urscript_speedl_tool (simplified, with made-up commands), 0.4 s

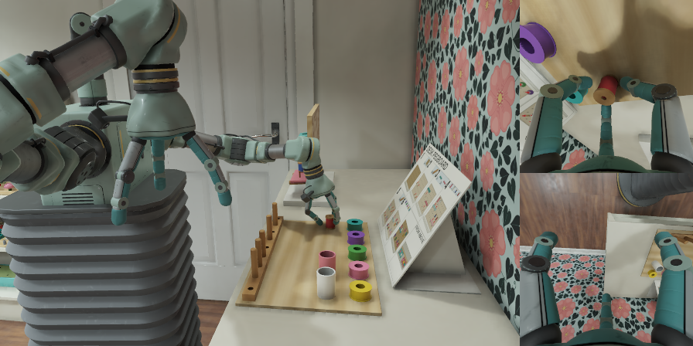R -139 179 550, 0 100 0, 61 0 79, 142, tips 0 -82 147, 71 41 147, -71 41 147. L 199 489 1202, 29 96 -3, -95 29 9, 48, tips 0 31 146, 27 -16 146, -28 -16 146. Base. Camera 530, -1 26 96, 100 5 0

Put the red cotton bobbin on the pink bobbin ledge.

right: speedl(in_tool([0.000, 0.000, 0.000, 0.00, 0.00, 0.00]), a=5)
right: rq_move(0)
right: set_thumb([0.000, 0.000, 0.000])
right: set_index([0.000, 0.000, 0.000])
right: set_middle([0.000, 0.000, 0.000])
left: speedl(in_tool([0.000, 0.000, 0.001, 0.00, 0.00, 0.00]), a=5)
left: rq_move(172)
left: set_thumb([0.000, 0.000, 0.000])
left: set_index([-0.004, 0.002, 0.000])
left: set_middle([0.004, 0.003, 0.000])
set_base([0.000, 0.000, 0.000])
